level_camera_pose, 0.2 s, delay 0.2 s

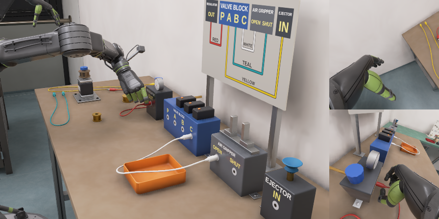R -75 448 1244, 35 93 13, 36 0 -93, 14, tips 16 26 107, 17 66 108, 7 44 67, -10 42 58, -22 40 53. L -593 222 1785, 0 100 0, -82 0 -57, 96, tips 15 12 123, 21 -106 124, 4 -106 125, -13 -107 122, -28 -104 102. Base. Camera 508, 0 36 93, 100 0 0
R481612561535593513536500407014t500500500i500500500m500500500r500500500l500500500 L352555696500600500418500443096t500500500i500500500m500500500r500500500l500500500 B500500500

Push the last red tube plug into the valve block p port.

R478604560540589520514515402013t501501499i500501500m500499507r500499506l500499505
